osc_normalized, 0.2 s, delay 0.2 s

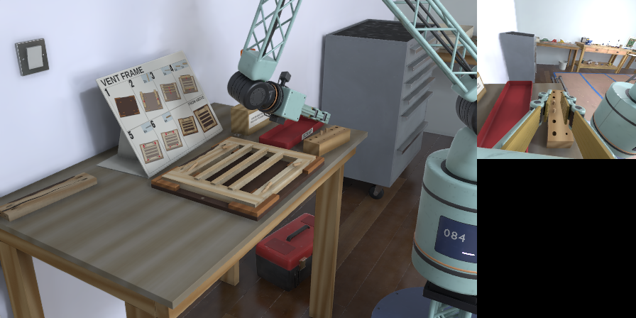R 59 -475 107, -87 24 -43, 27 96 1, 25. Camera 1458 133 627, -77 -50 -40, -54 84 -1

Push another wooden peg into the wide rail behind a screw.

[0.000, 0.002, -0.009, 0.000, 0.000, 0.000, 0.72]
